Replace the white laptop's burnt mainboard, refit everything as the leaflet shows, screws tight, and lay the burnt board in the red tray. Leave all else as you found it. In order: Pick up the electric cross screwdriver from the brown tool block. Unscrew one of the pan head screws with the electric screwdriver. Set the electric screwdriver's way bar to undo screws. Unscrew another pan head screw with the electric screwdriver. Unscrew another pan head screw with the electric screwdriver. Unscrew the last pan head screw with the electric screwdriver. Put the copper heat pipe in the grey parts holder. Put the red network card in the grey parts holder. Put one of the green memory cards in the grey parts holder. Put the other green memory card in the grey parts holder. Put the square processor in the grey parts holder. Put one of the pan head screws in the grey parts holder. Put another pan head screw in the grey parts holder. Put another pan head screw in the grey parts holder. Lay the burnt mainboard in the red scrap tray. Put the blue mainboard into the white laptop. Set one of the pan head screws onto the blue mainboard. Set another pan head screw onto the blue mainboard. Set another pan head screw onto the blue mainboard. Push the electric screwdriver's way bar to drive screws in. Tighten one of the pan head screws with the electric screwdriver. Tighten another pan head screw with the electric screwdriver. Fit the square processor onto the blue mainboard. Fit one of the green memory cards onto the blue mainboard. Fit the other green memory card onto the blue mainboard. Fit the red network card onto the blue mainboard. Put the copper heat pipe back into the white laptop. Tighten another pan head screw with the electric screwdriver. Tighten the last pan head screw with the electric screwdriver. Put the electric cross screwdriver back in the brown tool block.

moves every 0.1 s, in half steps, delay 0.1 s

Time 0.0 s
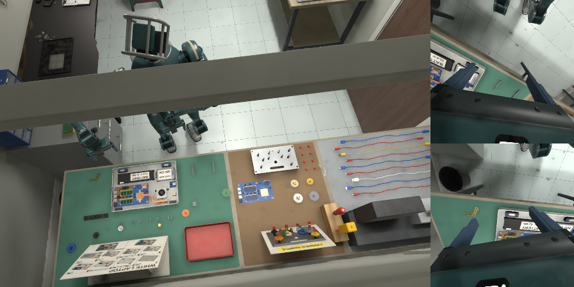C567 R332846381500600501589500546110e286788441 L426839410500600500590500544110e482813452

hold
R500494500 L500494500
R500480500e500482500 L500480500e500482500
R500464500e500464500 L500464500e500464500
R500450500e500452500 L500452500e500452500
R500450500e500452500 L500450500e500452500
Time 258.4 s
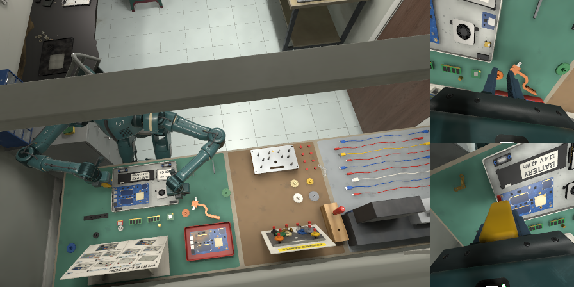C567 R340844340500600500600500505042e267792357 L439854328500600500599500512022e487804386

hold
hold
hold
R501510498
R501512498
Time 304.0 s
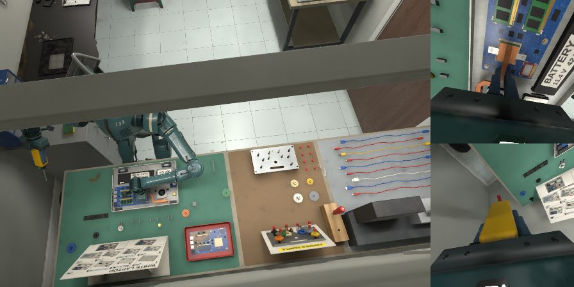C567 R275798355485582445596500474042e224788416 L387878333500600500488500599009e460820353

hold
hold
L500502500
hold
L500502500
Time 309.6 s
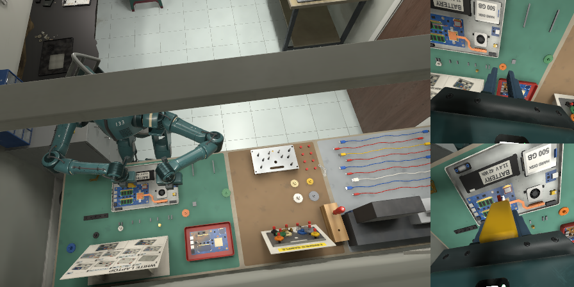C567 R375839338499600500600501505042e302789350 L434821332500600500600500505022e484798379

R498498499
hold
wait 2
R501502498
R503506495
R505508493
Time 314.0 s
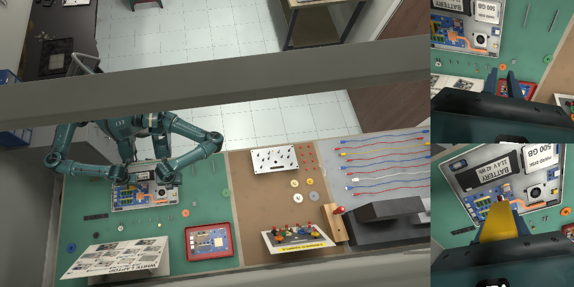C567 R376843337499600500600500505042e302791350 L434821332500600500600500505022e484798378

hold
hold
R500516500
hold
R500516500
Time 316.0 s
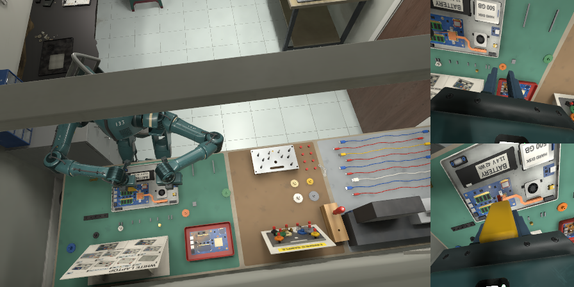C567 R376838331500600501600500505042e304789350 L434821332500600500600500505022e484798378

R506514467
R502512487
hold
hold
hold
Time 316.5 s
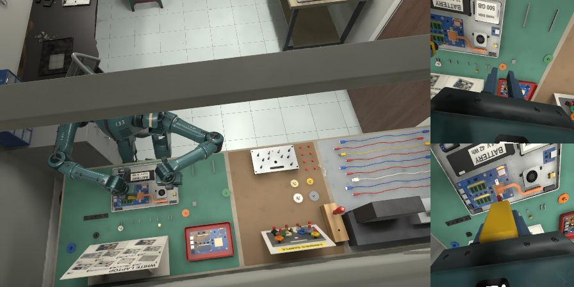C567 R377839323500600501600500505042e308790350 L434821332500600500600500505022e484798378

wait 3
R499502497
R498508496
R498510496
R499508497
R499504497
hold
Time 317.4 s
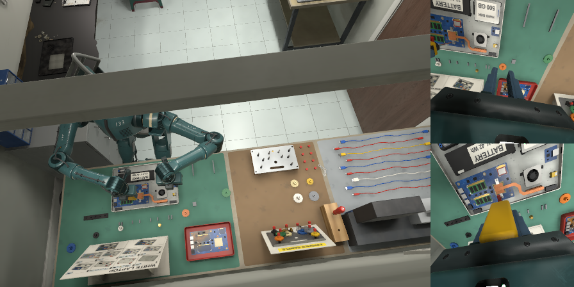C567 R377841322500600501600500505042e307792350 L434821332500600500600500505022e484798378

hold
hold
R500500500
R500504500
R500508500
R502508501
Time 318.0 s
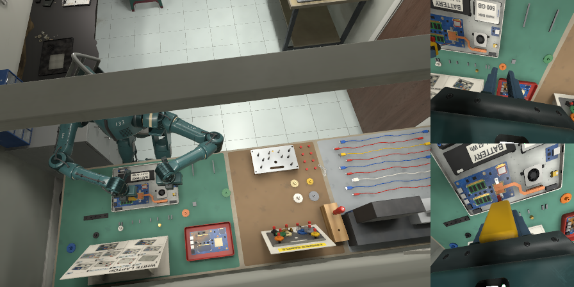C567 R377843322500600501600500505042e307792350 L434821332500600500600500505022e484798378

R500510500
R500508500500500500500
hold
hold
hold
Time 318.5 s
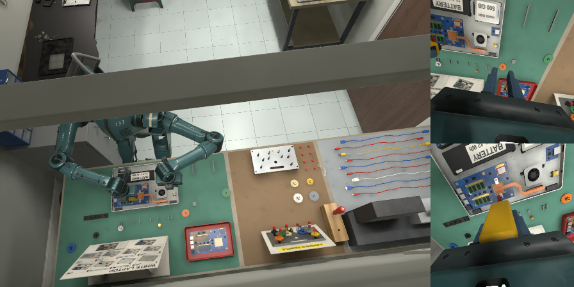C567 R377843322501600500600499505042e308793350 L434821332500600500600500505022e484798378

R500510500
R500508500
R500510500
R500514500
R500516500
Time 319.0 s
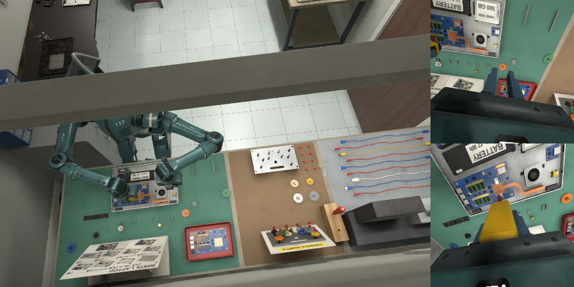C567 R377843322501600500600499505042e308793350 L434821332500600500600500505022e484798378

hold
R500518500
hold
hold
hold
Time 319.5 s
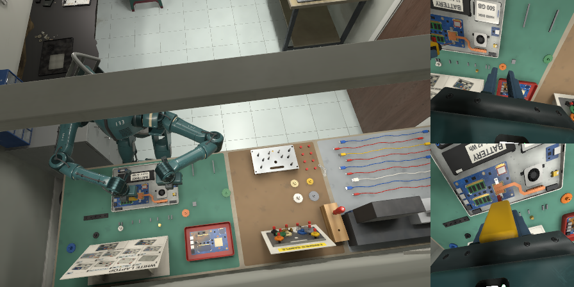C567 R377843322501600500600499505042e308793350 L434821332500600500600500505022e484798378

hold
hold
hold
hold
hold
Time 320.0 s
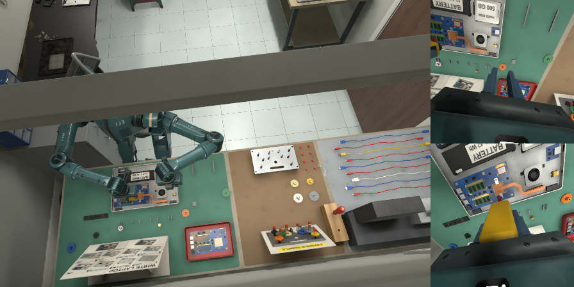C567 R377843322501600500600499505042e307793350 L434821332500600500600500505022e484798378

R500518500
hold
hold
hold
hold
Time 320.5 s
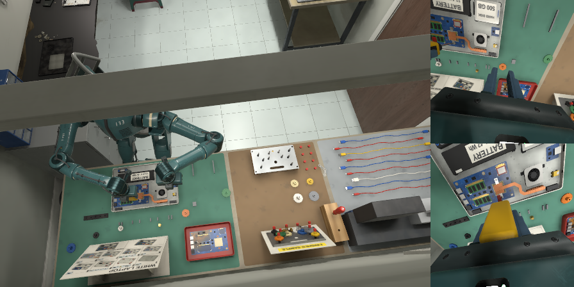C567 R377844322501600500600499505042e307793350 L434821332500600500600500505022e484798378

hold
hold
R500518500
hold
hold
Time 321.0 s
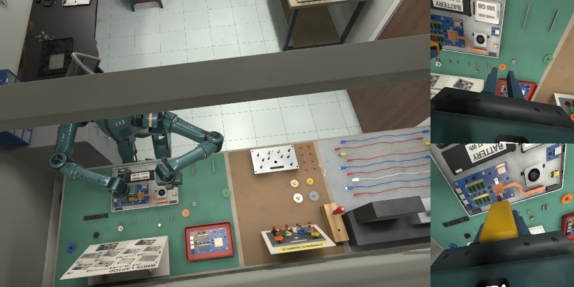C567 R377844322501600500600499505042e307793350 L434821332500600500600500505022e484798378

hold
hold
hold
hold
hold
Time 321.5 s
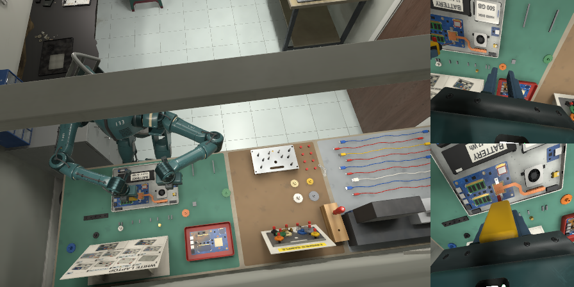C567 R377844322501600500600499506042e307793350 L434821332500600500600500505022e484798378

hold
R500508500
R500494500
R500462500
R497430501500502500500
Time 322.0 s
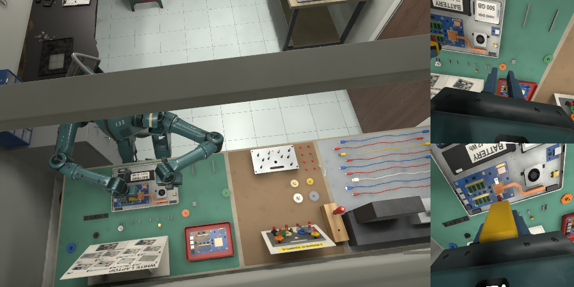C567 R377843322500600500600500505042e307793350 L434821332500600500600500505022e484798378

R484416506497502501500
R465424512494502501500
R433448519493504500500e427470503
R409470527490506500500e401478507
R395482529490506500500e389486513
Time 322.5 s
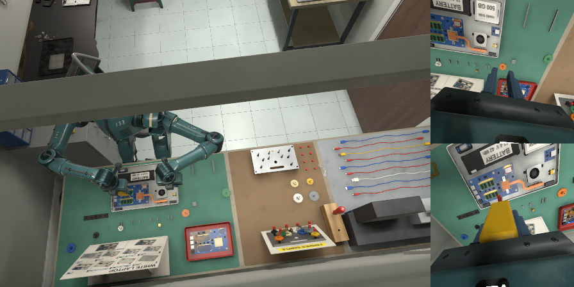C567 R368826325500600496600500503042e300784351 L434821332500600500600500505022e484798378

R395484529489506502500e390490522
R394484531489506502500e393494528
R395484532489506502500e396498535
R394482531490506500500e399494544
R395482529490506500500
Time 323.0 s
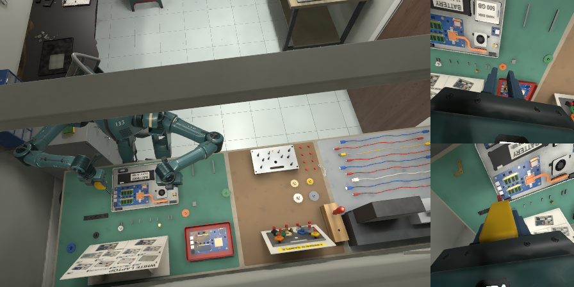C567 R340822333499599484600501497042e272782357 L434821332500600500600500505022e484798378

R396482531489506502500
R396484531489506502500
R394484531489506502500
R394484531489508502500
R395482529489508502500
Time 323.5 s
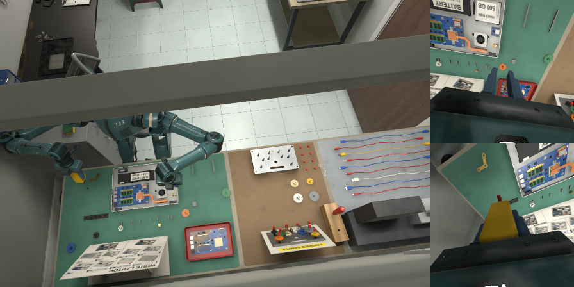C567 R313818340497597474600501492042e247783373 L434821332500600500600500505022e484798378

R395482529489506502500
R395482529489506502500
R395484529489506502500
R395482529489506502500
R395482529487506501500
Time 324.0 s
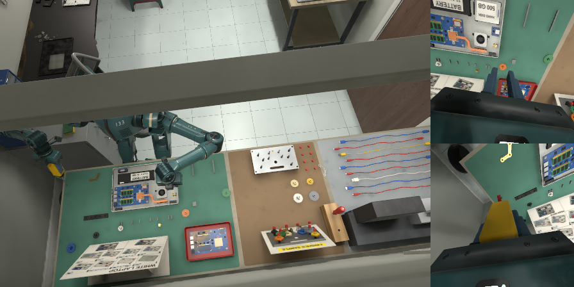C567 R286813348494593464599501486042e229789398 L434821332500600500600500505022e484798378

R395482529487506501500
R395482529489508502500
R395480529489508502500
R397482529489506502500
R418486524489504502500
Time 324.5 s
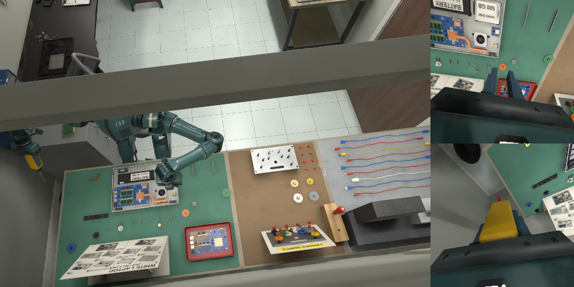C567 R258809356491589455598500480042e223796430 L434821332500600500600500505022e484798378

R441488518492504502500
R473492508
R491496503
hold
hold
hold
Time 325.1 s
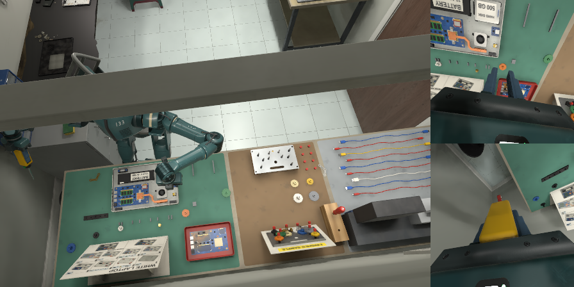C567 R248807359490586451598500479042e224799443 L434821332500600500600500505022e484798378

B498503505
B493507514
B487512525
B482517536
B478522545
B473526553
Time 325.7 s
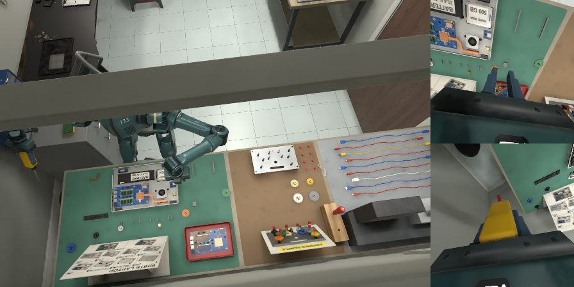C567 R258808356493586450599499485042e229799438 L445821341500600500599500511022e492798390

B469529561
B466531567
B463533573
R502498501 B462534575
B460536578
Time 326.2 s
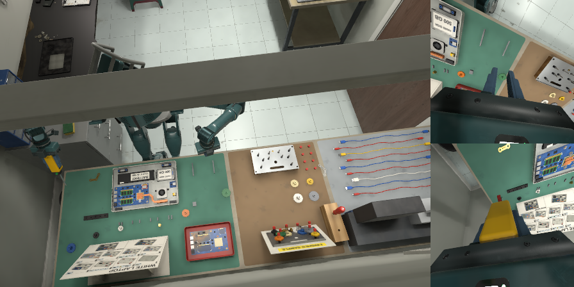C567 R293807351504586450600500507042e247799424 L480821377500600500594500533022e514798436

B460536577
B461535576
B462534575
B465533570
B467531565
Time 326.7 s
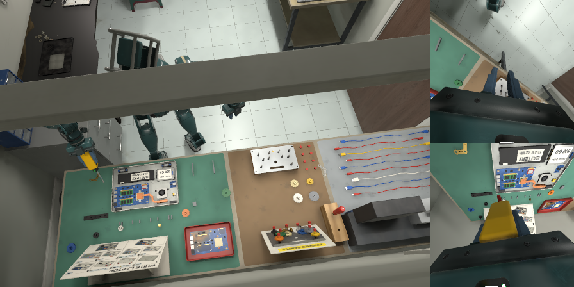C567 R338808355518586453594500534042e273799413 L510821432500600500582500558022e526798498

B471527558
B475523550
B479520542
B484516532
B490510521
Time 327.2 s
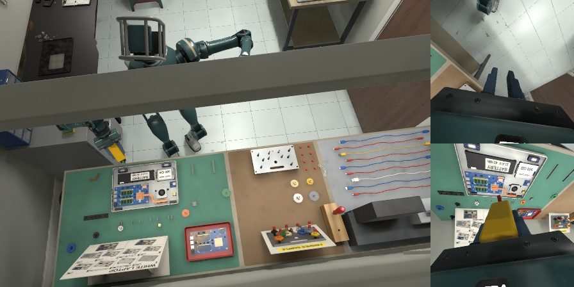C567 R368808366527586457585500552042e293799410 L521821475500600500569500573022e524798544

B496505510
B501502505
B507503505
B514506511
B521510516
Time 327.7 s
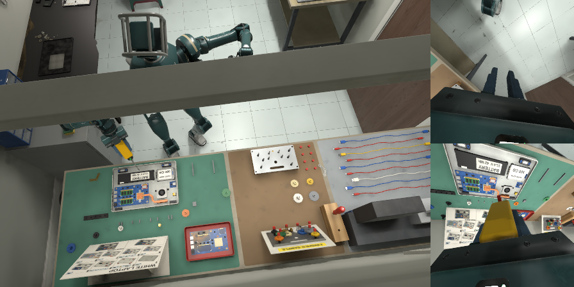C567 R375808368529586459583499556042e298799408 L523821484500600500565500576022e524798552

B527513522
B533516527
B539519532
B544522536
B549524540
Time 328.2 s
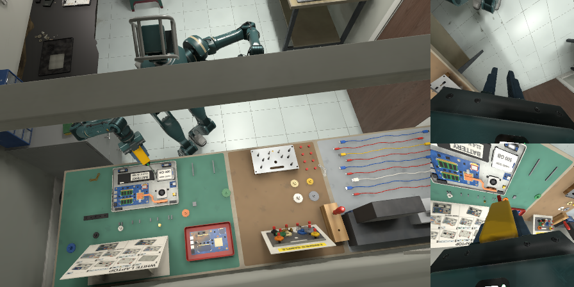C567 R401807360532586461578499563042e321799394 L539821488500600500559500581022e534798556

B553526543
B556528546
B560530549
B564532552
B566533553
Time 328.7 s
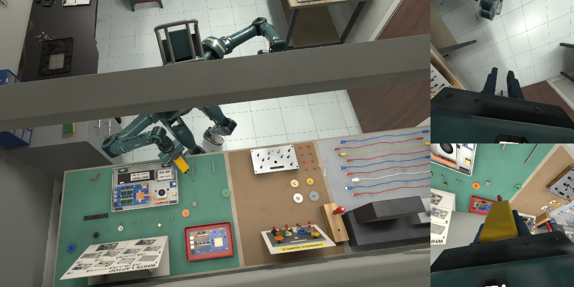C567 R451808350538586467567499574042e367799371 L567821498500600500545500589022e551798565

B567534555
B567534555
B567535555
B567535555
B566534554
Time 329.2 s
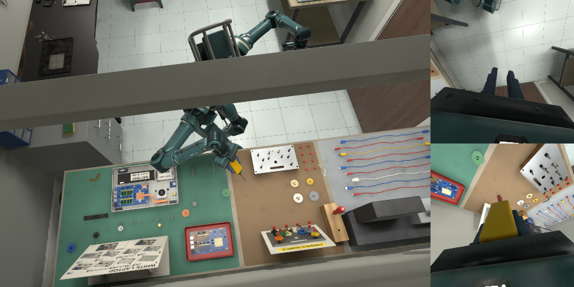C567 R516808349544586475551499586042e429799353 L601821517500600500527500596022e572798579

B565533553
B563531551
B560529549
B556528546
B551526542
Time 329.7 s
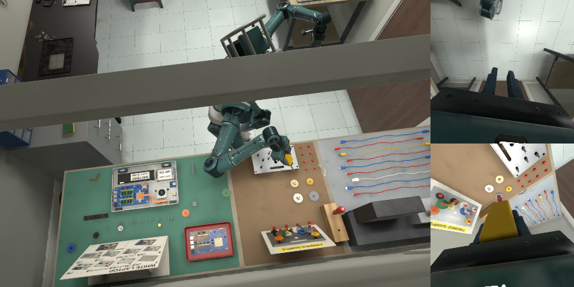C567 R577808360547586483534499594042e491799348 L628821541500600500508500600022e588798597

B547523538
B542520534
B537517530
B531515525
B525512520
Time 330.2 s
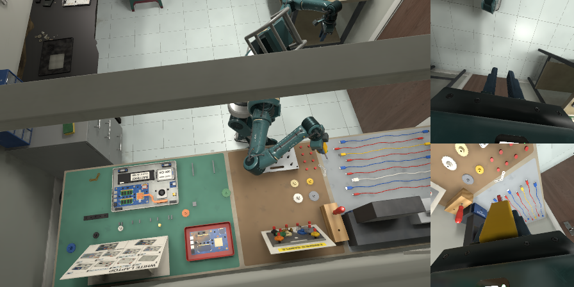C567 R618808375549586490521500598042e534799351 L645821562500600500495500600022e598798611

B519509515
B512505510
B506502504
B506499500
B516495498
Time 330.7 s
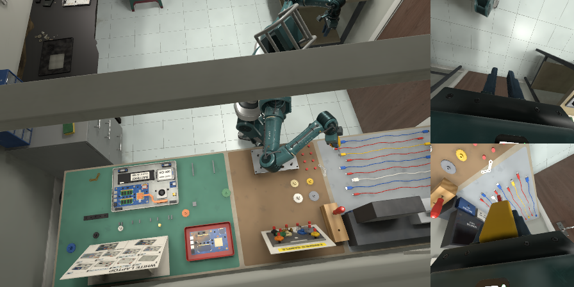C567 R633808382550586492516500599042e550799354 L650821569500600500490500599022e601798616

B530491497
B543487496
B552485496
B558483495
B562482494
